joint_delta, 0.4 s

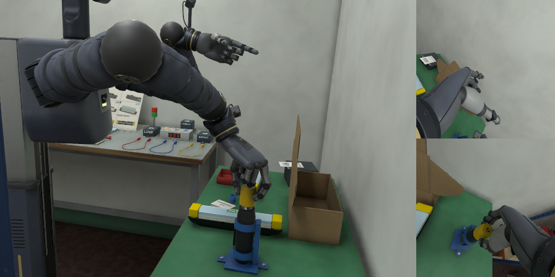R joints 113 51 -126 121 -124 76 -71, 513 -260 190, 0 0 -100, 85 -52 0, 29, tips 12 25 124, 24 69 125, 6 69 125, -10 43 56, -22 42 51. L joints 71 17 -44 132 20 -102 143, 502 -9 517, 56 -82 -14, -80 -58 17, 72, tips 15 12 123, 16 -105 124, 6 -43 75, -10 -40 66, -21 -39 60. Torso joints 726. Base. Camera 373 -1054 516, 5 97 -24, 100 -4 5

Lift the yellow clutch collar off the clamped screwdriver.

R502502500502499498501485t505524493i498487496m499488496r500499500l501500500 L499500499501499499501499t500498501i500502501m500500500r500500501l500500500 B500500500
